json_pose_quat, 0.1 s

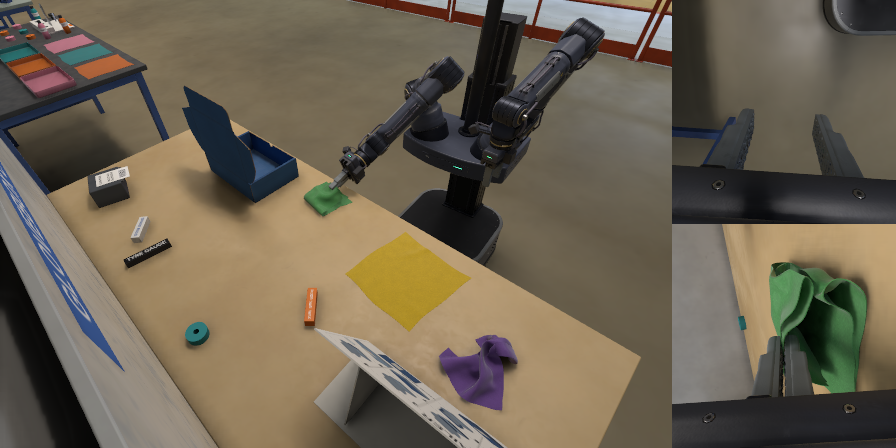R 666 -177 847, 92 -18 -36, -35 7 -93, 2. L 416 261 923, 0 0 -100, -99 10 0, 50. Base. Camera 1416 524 1675, -52 -49 -70, -64 77 -6
{"right": {"position": [0.666, -0.177, 0.847], "rotation": [0.360, -0.524, 0.636, -0.437], "gripper": 0.002}, "left": {"position": [0.416, 0.261, 0.923], "rotation": [0.001, -0.670, 0.742, 0.001], "gripper": 0.050}, "base": [0.000, 0.000, 0.000]}

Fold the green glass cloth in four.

{"right": {"position": [0.659, -0.175, 0.836], "rotation": [0.366, -0.516, 0.631, -0.449], "gripper": 0.000}}
